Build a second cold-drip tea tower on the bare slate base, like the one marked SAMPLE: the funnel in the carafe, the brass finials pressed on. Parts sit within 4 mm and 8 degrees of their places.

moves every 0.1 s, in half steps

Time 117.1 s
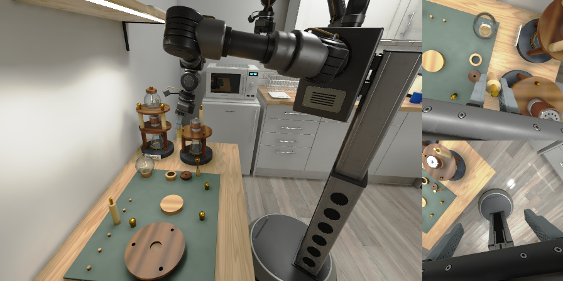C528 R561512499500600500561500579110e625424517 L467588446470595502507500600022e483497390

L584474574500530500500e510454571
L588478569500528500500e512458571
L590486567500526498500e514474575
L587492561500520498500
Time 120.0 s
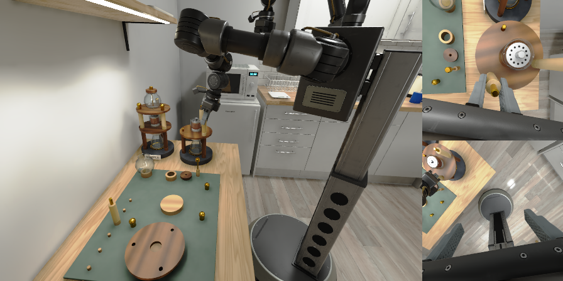C528 R561512499500600500561500579110e625424518 L494592467472596509531500595030e486496416

L500496500
L500476500
L500450500
L500420500e515424491
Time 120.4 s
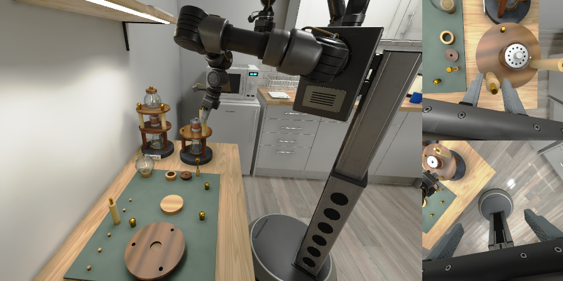C528 R560512499500600500561500579110e625424518 L494588467472596509531500595035e487493415

L500404498500500500507e521404484
L485400487500498500500e519406464
L466412471500496500500
L438436449500492500500
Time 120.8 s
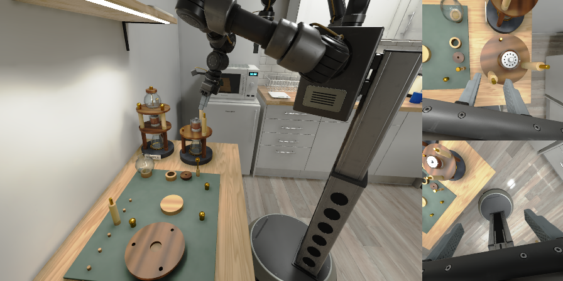C528 R561512499500600500561500579110e625424518 L491570465471595509530500595042e490477409

L418460432500490500500
L410488423500488500500
L409506419500488500500e491518408
L411524417500488500500e491530416
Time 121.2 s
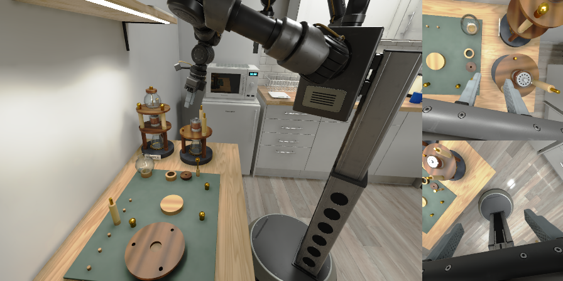C528 R560512499500600500561500579110e625424518 L475566451471596507523500597042e488477391

L417534418500488500500e494534422
L421546418500488500500
L423554416500486502500
L425558416500486502500
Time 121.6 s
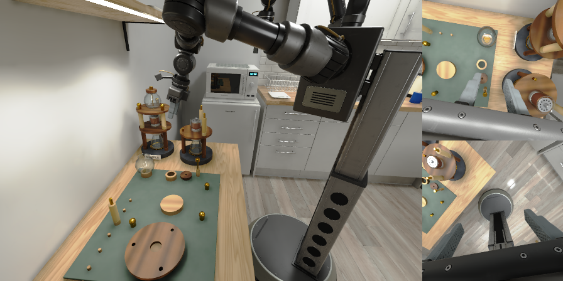C528 R561512499500600500561500579110e625424518 L460574435471596505515499599042e487485376

L429560417500488502500e499558438
L433562417500488500500e501558442
L439564415498488500500e504560446
L439562413500488500500e506558449
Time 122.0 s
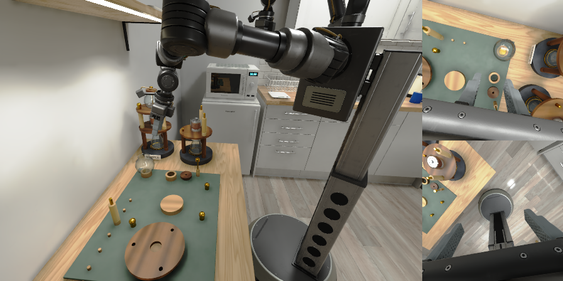C528 R560512499500600500561500579110e625424518 L447586419471596502507500600042e487496365

L443562412500488502500
L443560408500486502500
L446560406500488502500
L448556404500488500500
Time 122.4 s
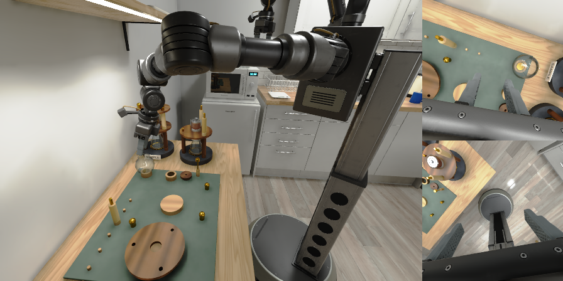C528 R560512499500600500561500579110e625424518 L436598402471596500499500600042e489505357

L450554400500488500500e510540469
L452550397500486502500
L455546393500488502500
L458542395500490502500
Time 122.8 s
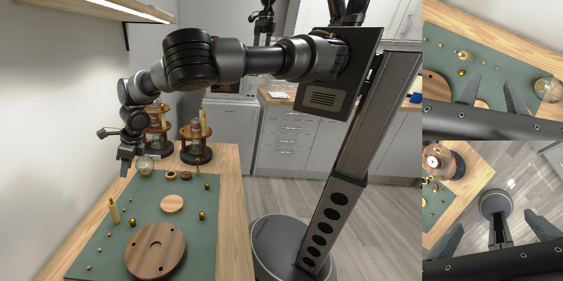C528 R560512499500600500561500579110e625424518 L426608382471596497490500600042e491512352

L462538399500492500500
L470532420500494500500
L477524442
L488514473
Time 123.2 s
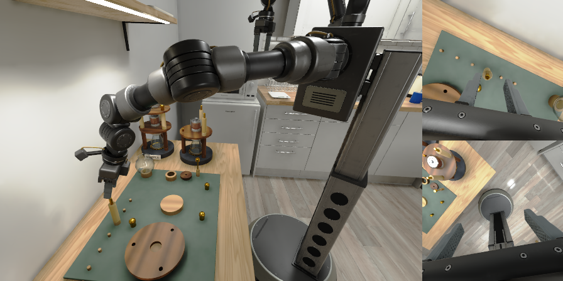C528 R560512499500600500561500579110e625424518 L420614366471596496486500599042e491516351

hold
L500500500
hold
hold
L502516502
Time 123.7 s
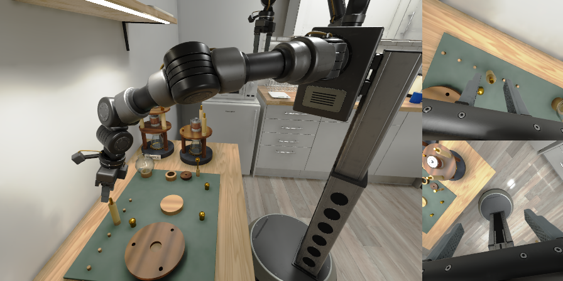C528 R561512499500600500561500579110e625424518 L420615364471596496486500599042e491517351

L502536502
L502554502
L500560500
L502556500
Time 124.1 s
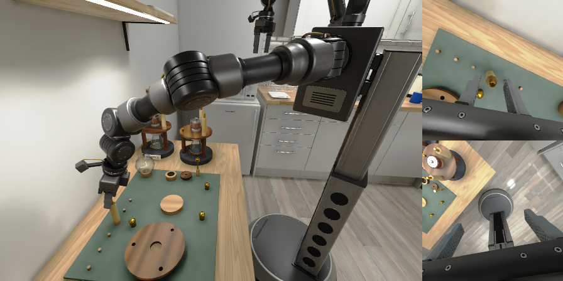C528 R560512499500600500561500579110e625424518 L420624364471596496486500599042e490522355

L502546500
L500532500
L500522500500500500473
L500512500
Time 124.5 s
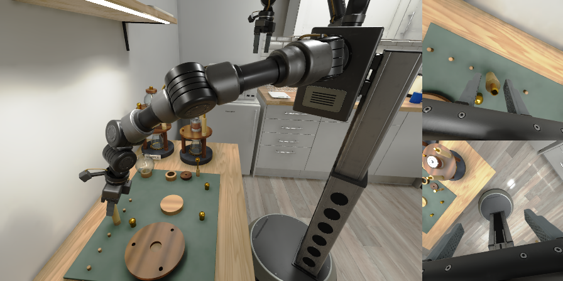C528 R560512499500600500561500579110e625424518 L420631364471596496486500599042e490527358

hold
L500502500
hold
hold
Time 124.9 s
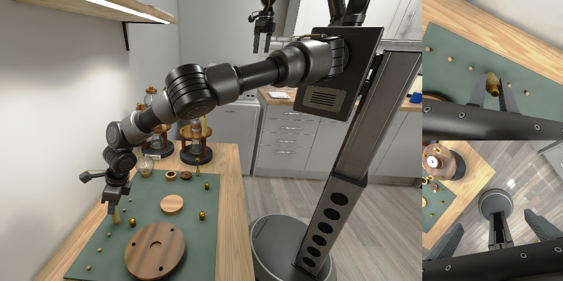C528 R561512499500600500561500579110e625424518 L420632364471596496486500599022e490528358

L502498500
L502480500
L500456504498500500490
L501426516
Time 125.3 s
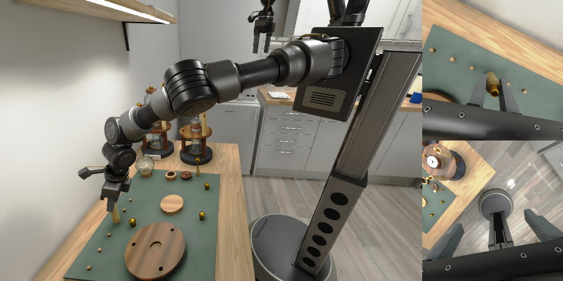C528 R560512499500600500561500579110e625424518 L420627364471596496486500599022e490525356

L503410534500502500500e500440480
L505410560500506500500e497442492
L506422580500508500500e493450509
L510438598500508500500
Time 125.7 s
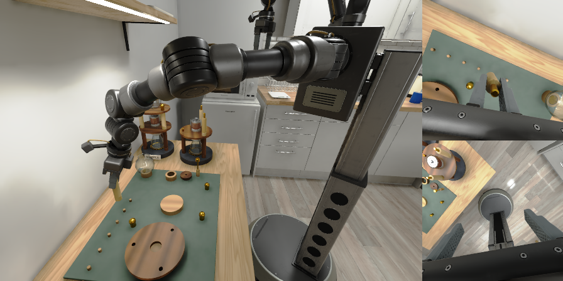C528 R561512499500600500561500579110e625424518 L421611376470595497490500599022e490515354

L514448603500508500500
L519456607500510500500
L523458609500510500500
L527462608500510498500
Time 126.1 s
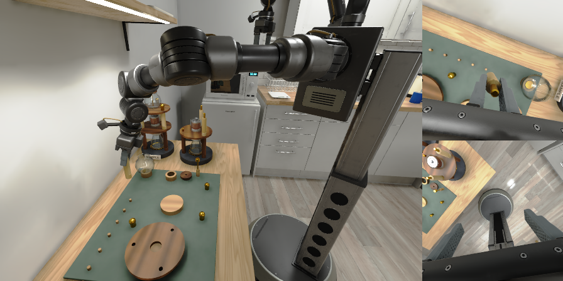C528 R560512499500600500561500579110e625424518 L424602396470595499496500600022e487510360

L529464610500510500500
L533468608500510500500
L535470608500508500500
L537468607500508498500e487478565
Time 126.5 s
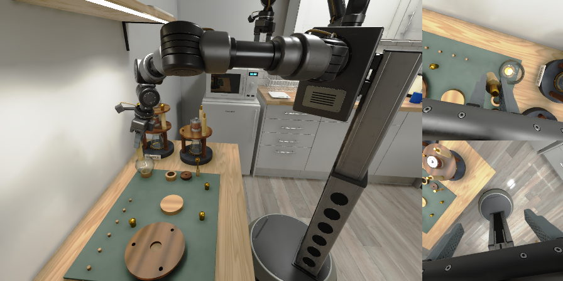C528 R560512499500600500561500579110e625424518 L430596417470595500502500600022e485507370

L540468605500510498500e489478565
L544468605500510500500e491476567
L548470603500510500500
L550468602502510500500
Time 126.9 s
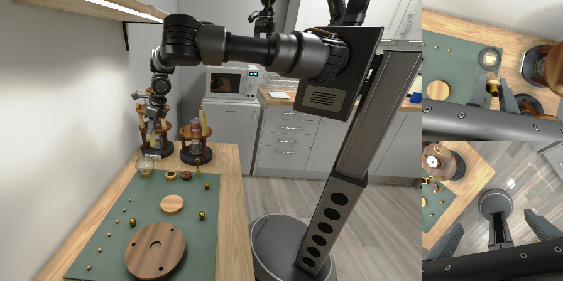C528 R560512499500600500561500579110e625424518 L439590437470595502509500600022e483502383

L556470600500510500500
L558472596500510500500
L562474595500510500500
L566478593500510500500e508478574
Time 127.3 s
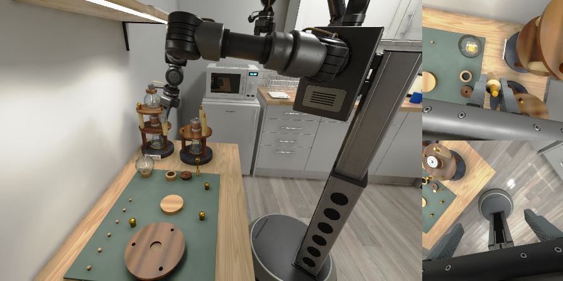C528 R560512499500600500561500579110e625424518 L450585456470595504515500599022e483499395

L570482593500510500500e510480577
L567490591500508500500
L563498585500506498500
L552504570500504498500
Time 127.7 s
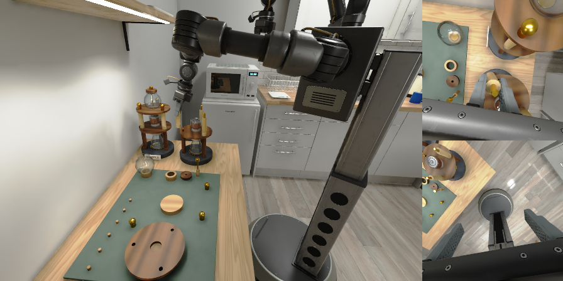C528 R561512499500600500561500579110e625424517 L462583473471595506520500598022e485497410

L536504549
L518504525
L507502509
hold
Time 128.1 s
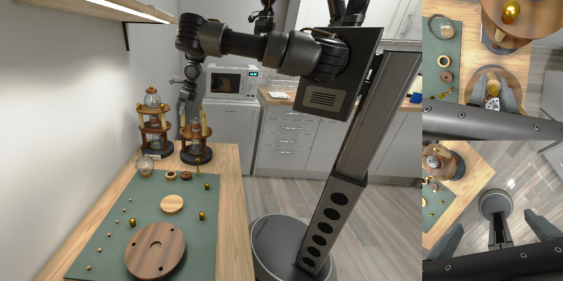C528 R561512499500600500561500579110e625424518 L466584478471596506521500598022e486498417

hold
hold
L498508500
L498518500
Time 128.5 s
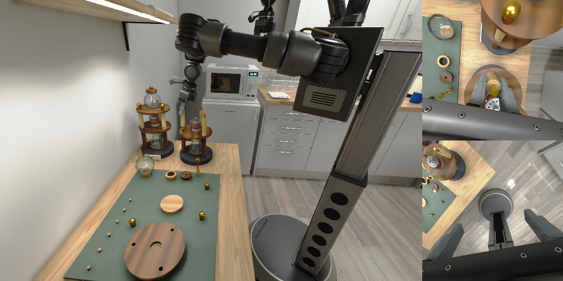C528 R561512499500600500561500579110e625424518 L465585478471596506521500598022e486498417

L498522500
L500520500
L500516500
L502516500
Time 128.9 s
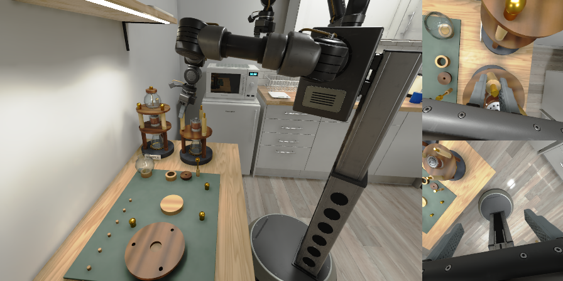C528 R560512499500600500561500579110e625424518 L465588478471596506521500598022e486501417

L502518500
L500520500
L500514500
hold
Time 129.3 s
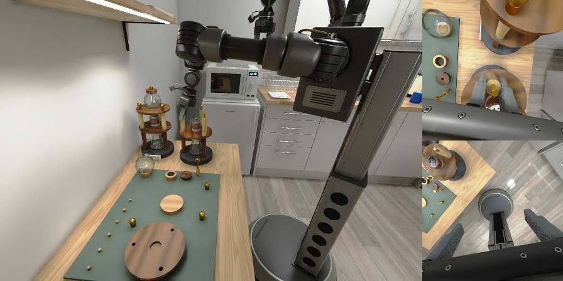C528 R560512499500600500561500579110e625424518 L465592478471596506521500598022e486503418

hold
L500500500500500500513
hold
hold
L500494500
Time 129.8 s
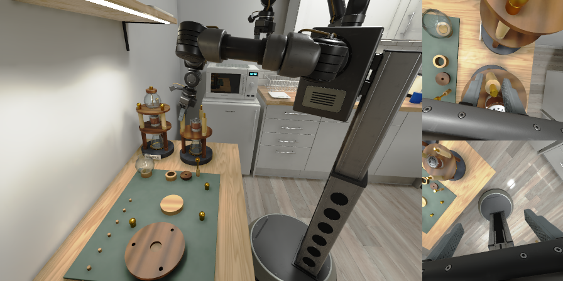C528 R560512499500600500561500579110e625424518 L465592478471596506521500598035e486503418

L500476500
L500452500e501466492
L500424500e508434495
L502408498500500500540e511418493
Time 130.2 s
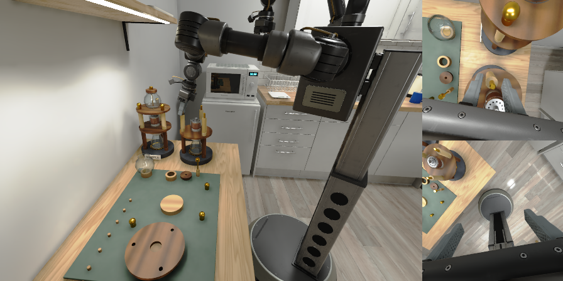C528 R560512499500600500561500579110e625424518 L465582478471596506521500598035e486497417

L499406482500500500540e512414479
L493420462500500500540e509426459
L482442429500498498540
L476466406498498494533
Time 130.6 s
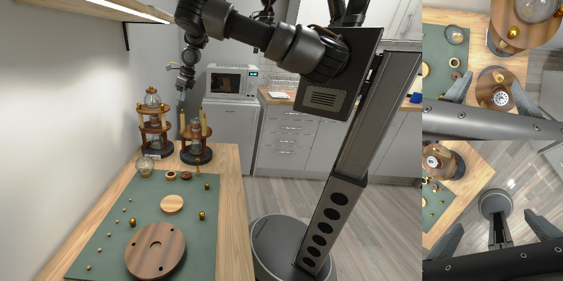C528 R561512499500600500561500579110e625424518 L464568472471595506520500598070e488483410

L471494386497496490500
L471514386497496490500
L473532388497494490500
L477542391497494492500
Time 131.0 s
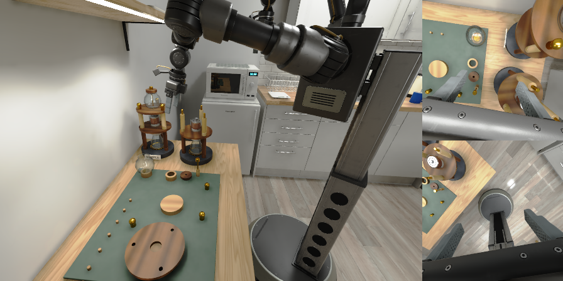C528 R560512499500600500561500579110e625424518 L458571447477597504517500599089e486484391

L479552393499494492500e497532412
L482558395499496492500e501536414
L484564397499496492500e503544417
L486568399498496494500
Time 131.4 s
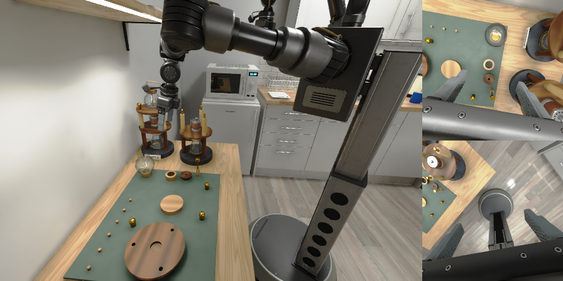C528 R561512499500600500561500579110e625424518 L455582427482598503514500599089e486492374

L486566401500494494500
L488568401500494494500
L492568400500494494500
L496568402500494494500
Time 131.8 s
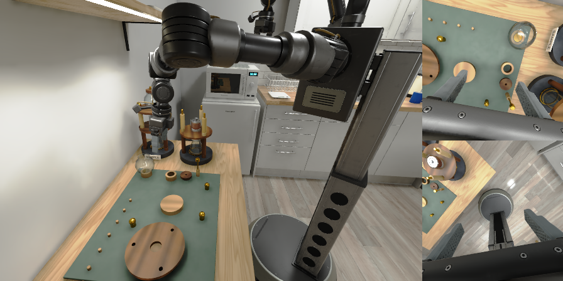C528 R560512499500600500561500579110e625424518 L453593411486599502511500599089e488500360

L498566402500494494500
L498566400500494494500e523548440
L500564398500496494500e525544440
L504562395500496494500e528536444
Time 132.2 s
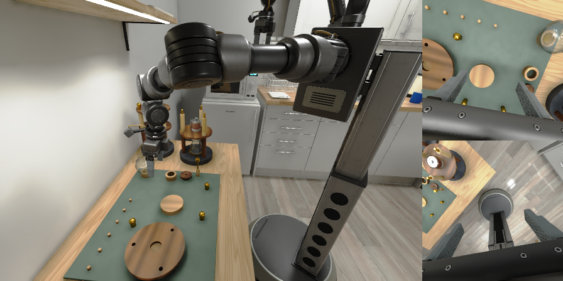C528 R560512499500600500561500579110e625424518 L453608389491600501507500600089e493509348

L506558395500494494500
L510556395500494494500
L512552393500494494500
L515548390500494494500
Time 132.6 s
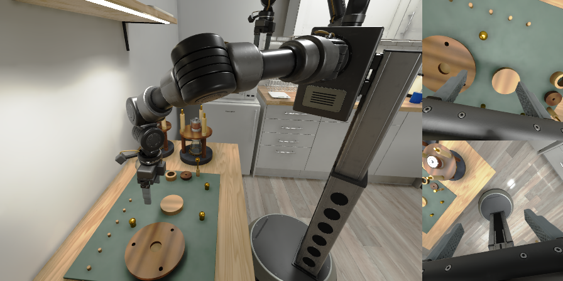C528 R560512499500600500561500579110e625424518 L454617371495600501504500600089e498513339

L517544390500494494500
L519540388500494494500
L521536386500494496500
L521530386500494496500
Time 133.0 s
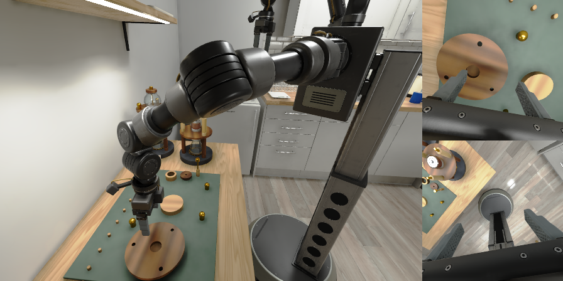C528 R560512499500600500561500579110e625424518 L458626347499600500499500600089e503516332

L521526388
L522524394
L519520412498498500500
L513514439
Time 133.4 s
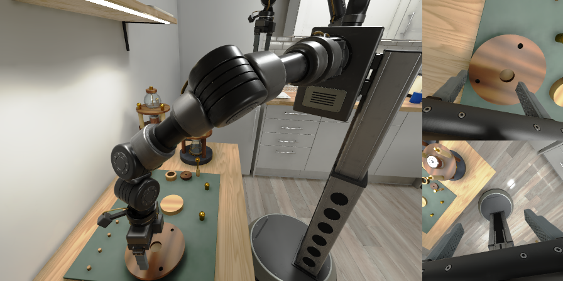C528 R561512499500600500561500579110e625424518 L462631328500600500498500600089e508518327

L506506469
hold
hold
hold
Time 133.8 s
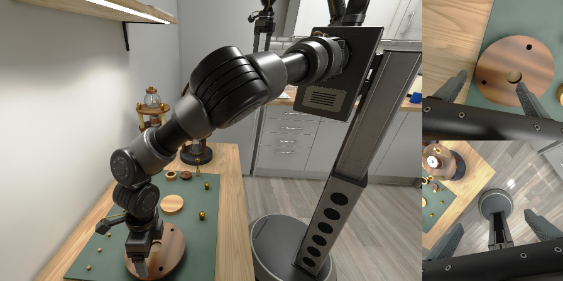C528 R560512499500600500561500579110e625424518 L463631326500600500497500600089e508518327

hold
L502520500
L504540500
L504550500
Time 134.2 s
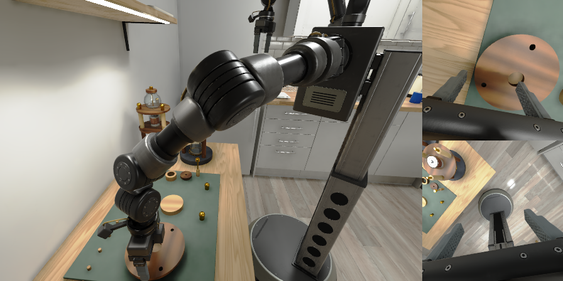C528 R561512499500600500561500579110e625424518 L463636326500600500497500600089e507519328

L500548500e489534519
L500538500
L502528498500500500477
L500514500
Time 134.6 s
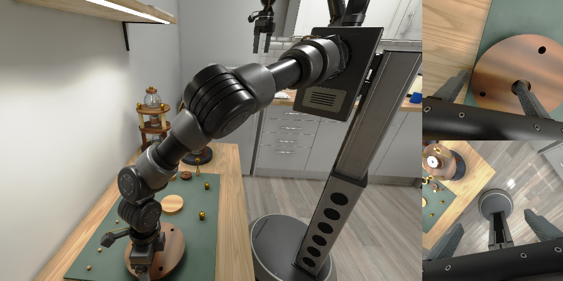C528 R560512499500600500561500579110e625424518 L463643325500600500497500600089e505525331

hold
hold
L500500500
hold
L500496500
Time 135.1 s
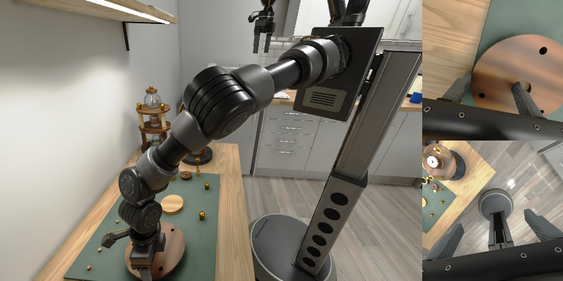C528 R561512499500600500561500579110e625424518 L463643326500600500498500600072e505526332

L500478502
L501456510500500500490
L499432534502498500500
L497418562
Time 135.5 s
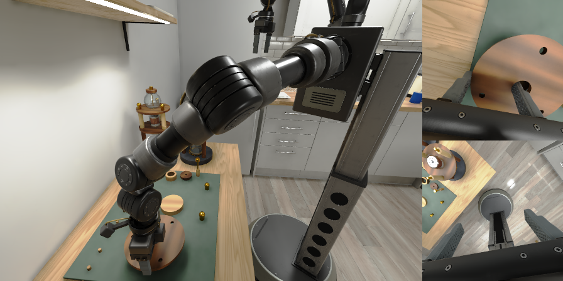C528 R560512498500600500561500579110e625424518 L463635329500600500497500600072e507521329

L497416585500496500500
L498424596500496500500
L498434602500494500500
L498440606
